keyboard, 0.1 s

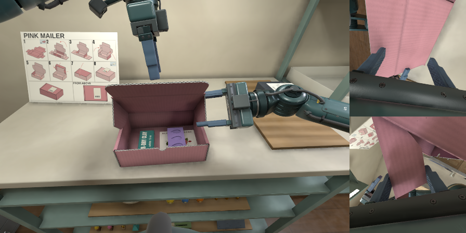R 67 234 319, -98 20 9, 6 63 -77, 65. L -46 133 340, 15 96 -23, -6 24 97, 88. Base. Camera 1236, 0 63 78, 100 0 0

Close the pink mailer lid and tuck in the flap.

R> x8
